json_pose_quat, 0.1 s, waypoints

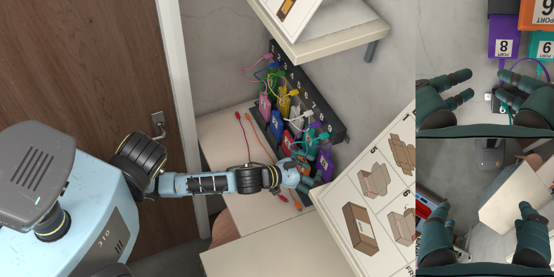R 330 -82 565, 0 0 -100, 0 100 0, 112, tips 19 -66 131, 19 66 131, -19 66 131, -19 -66 131. L 411 553 229, 66 71 -25, -73 68 -3, 34, tips 19 25 109, 19 -25 110, -19 -25 109, -19 25 110. Base. Camera 502 -124 1240, -34 50 -80, 87 49 -6
{"right": {"position": [0.330, -0.082, 0.565], "rotation": [0.001, 0.000, -1.000, 0.001], "gripper": 0.112, "thumb": [0.019, -0.066, 0.131], "index": [0.019, 0.066, 0.131], "middle": [-0.019, 0.066, 0.131], "ring": [-0.019, -0.066, 0.131]}, "left": {"position": [0.411, 0.553, 0.229], "rotation": [0.564, -0.325, 0.722, 0.235], "gripper": 0.034, "thumb": [0.019, 0.025, 0.109], "index": [0.019, -0.025, 0.110], "middle": [-0.019, -0.025, 0.109], "ring": [-0.019, 0.025, 0.110]}, "base": [0.000, 0.000, 0.000]}

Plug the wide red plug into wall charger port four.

{"right": {"position": [0.331, -0.081, 0.565]}, "left": {"position": [0.397, 0.537, 0.204], "rotation": [0.561, -0.325, 0.724, 0.237], "thumb": [0.019, 0.026, 0.109], "index": [0.019, -0.026, 0.109], "middle": [-0.019, -0.024, 0.109], "ring": [-0.019, 0.026, 0.110]}}
